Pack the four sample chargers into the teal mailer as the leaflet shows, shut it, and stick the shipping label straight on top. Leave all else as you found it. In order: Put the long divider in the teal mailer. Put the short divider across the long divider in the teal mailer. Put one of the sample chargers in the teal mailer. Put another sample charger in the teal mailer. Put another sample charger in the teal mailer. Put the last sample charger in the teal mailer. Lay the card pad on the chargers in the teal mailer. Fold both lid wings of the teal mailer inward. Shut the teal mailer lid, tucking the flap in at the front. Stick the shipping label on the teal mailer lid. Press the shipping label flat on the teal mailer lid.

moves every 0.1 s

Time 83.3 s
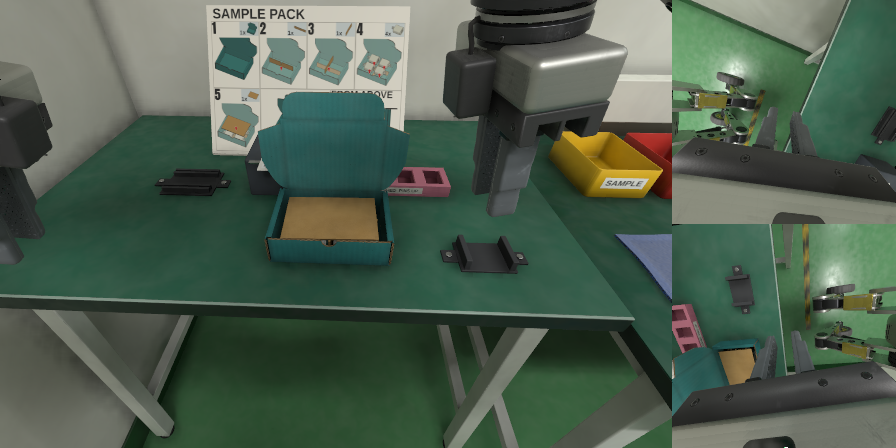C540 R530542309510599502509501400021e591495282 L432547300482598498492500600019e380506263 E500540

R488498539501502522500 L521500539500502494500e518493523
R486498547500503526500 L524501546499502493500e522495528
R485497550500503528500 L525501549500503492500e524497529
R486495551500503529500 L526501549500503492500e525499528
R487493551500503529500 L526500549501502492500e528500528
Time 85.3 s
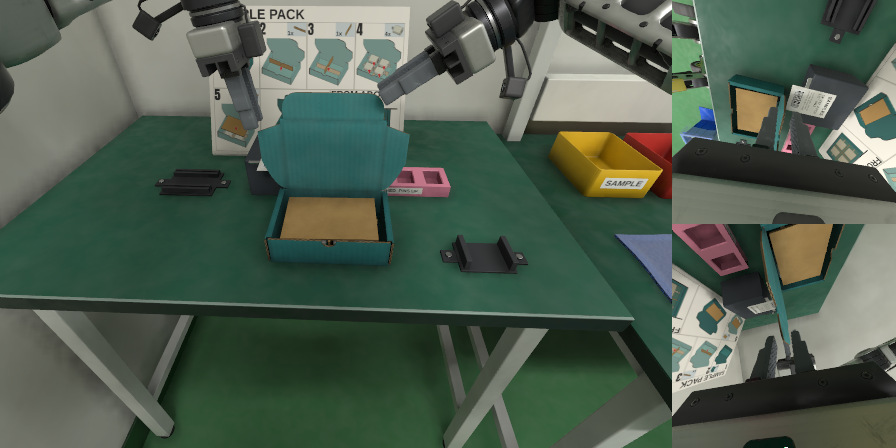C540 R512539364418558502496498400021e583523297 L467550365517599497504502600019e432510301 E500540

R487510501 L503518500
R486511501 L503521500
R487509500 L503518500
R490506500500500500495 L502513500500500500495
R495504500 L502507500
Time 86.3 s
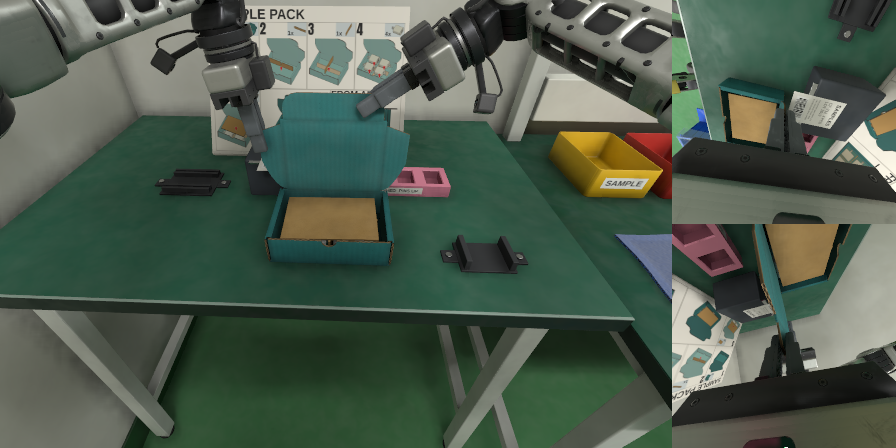C540 R505543364418558502496498400002e580526299 L468559365517599497504502600002e430515301 E500540

hold
R500500500501500500500
R500500499508500500500 L500500501500500500504
R500500498516500500497
R500501497523500499500 L500500500
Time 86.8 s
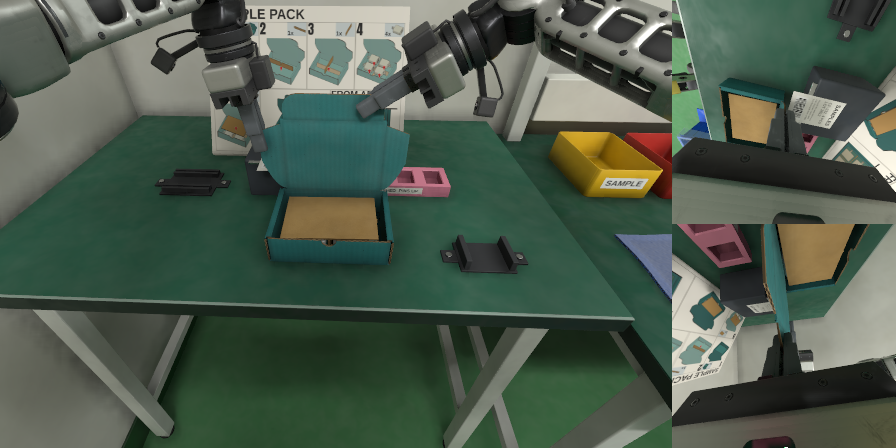C540 R505543363419557512496514401002e585526297 L468559365517599497504502600002e430515301 E500540

R500501496527500499500
R501502496529500499504
R500502497530499499500e524506484
R500503497530499499500
R501504497530500499500
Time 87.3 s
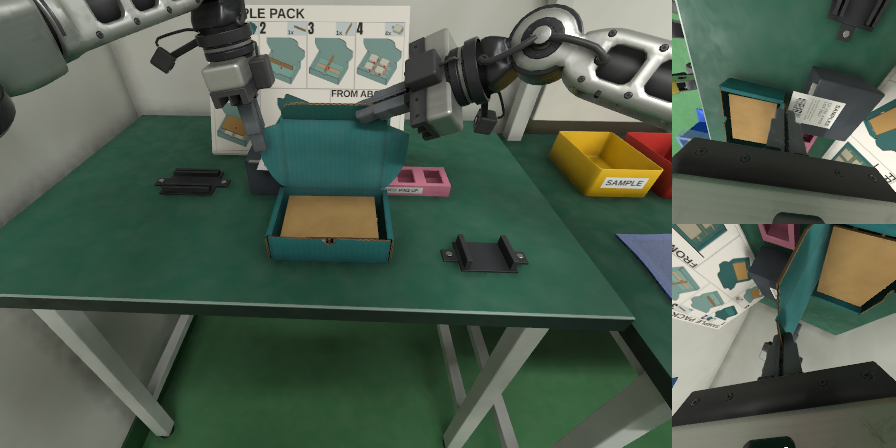C540 R505544361420544541497565424002e598529289 L468559365517599498504502600002e430515301 E500540

R501504498530500499500
R501504499530500498500
R501505499529500498500
R501504499528500499500
R500504499524500499500e504522494
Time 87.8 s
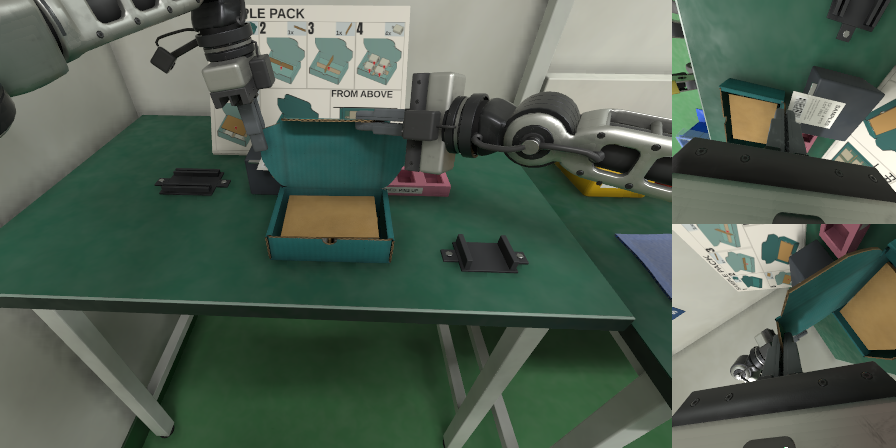C540 R505546360420519557498594466002e605535283 L468559365517599498504502600002e430515301 E500540

R501503500518500499500e501528495
R500501500504500500500e500507499
R500499501490500500500
R501498503480501500500e499481504
R501497503475501501500
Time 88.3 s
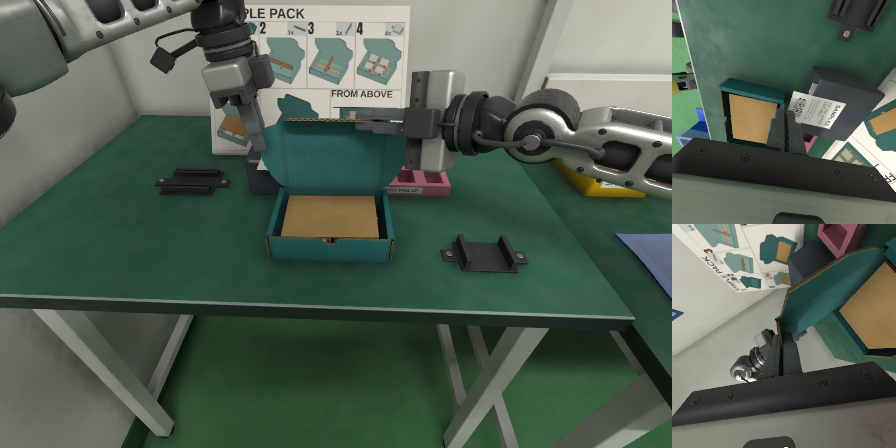C540 R505545360420523556499592460002e605535283 L468559365517599498504502600002e430514301 E500540

R501498503476500501500
R501498502481501501518
R501499501489501501500
hold
hold
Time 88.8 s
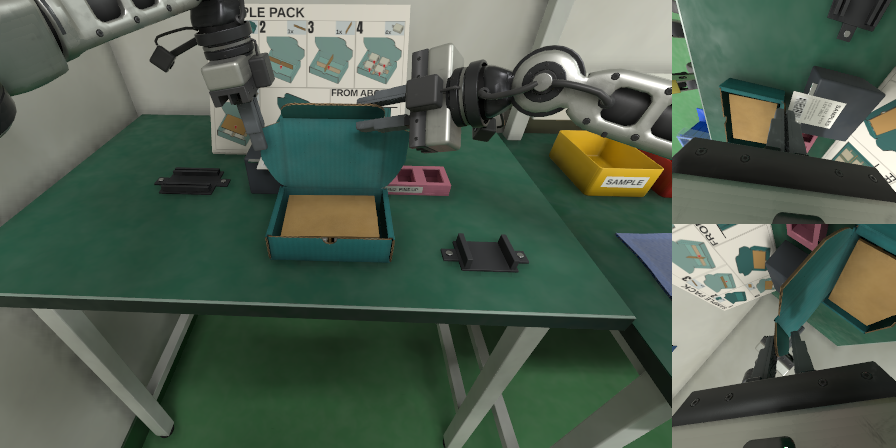C540 R505544361420535549497579439020e602533286 L468559365517599497504502600002e430515301 E500540

hold
R506497497
R513494493500500499500
R520493491496501496500
R524494492490502493500
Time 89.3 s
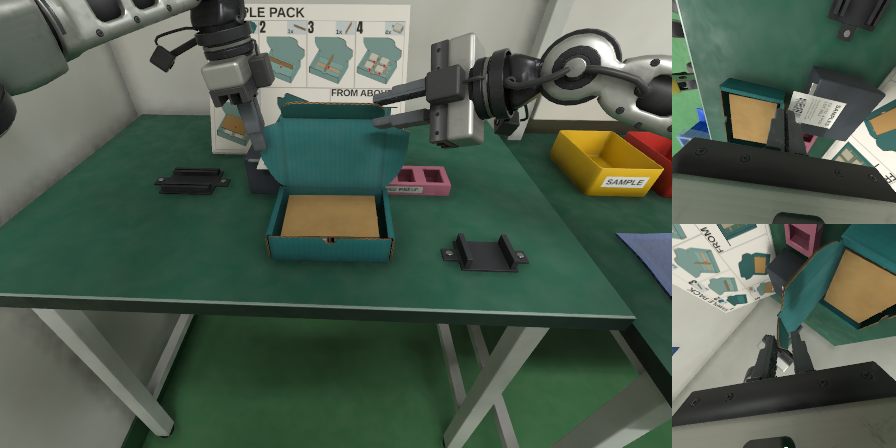C540 R512542358422540548500577436020e605531282 L468559365517599497504502600002e430515301 E500540

R523498496482504488500
R521501501475505484500
R516503504473507482500
R512505506473508481500
R509506507474509480500
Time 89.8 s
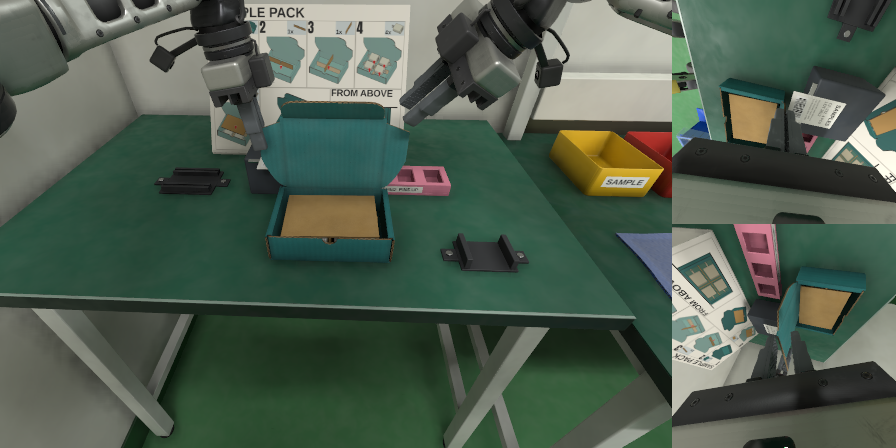C540 R521543359446580527508537408020e597518288 L468559365517599497504502600002e430515301 E500540

R507507508475510479500
R506508508477511479500
R506509508480510480500
R506508506485508484500
R505506503491505489500
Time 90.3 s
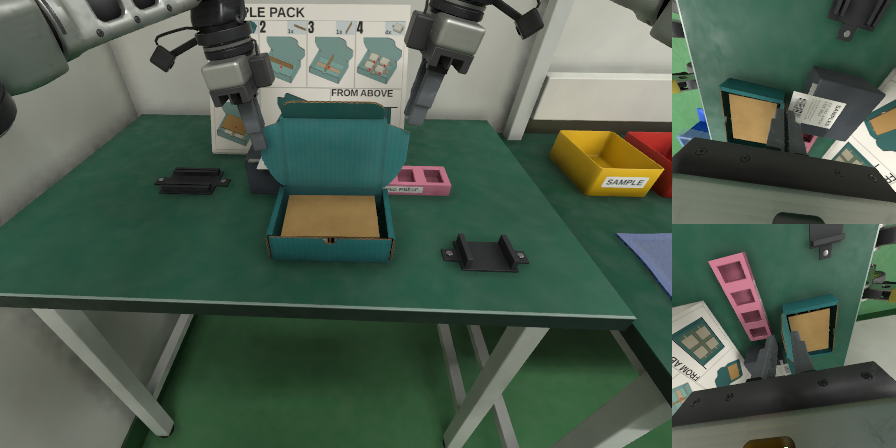C540 R524547363480598500497500400020e568509299 L468559365517599497504502600002e430515301 E500540

R504504501496503494500
hold
R500501501500500500500
hold
hold
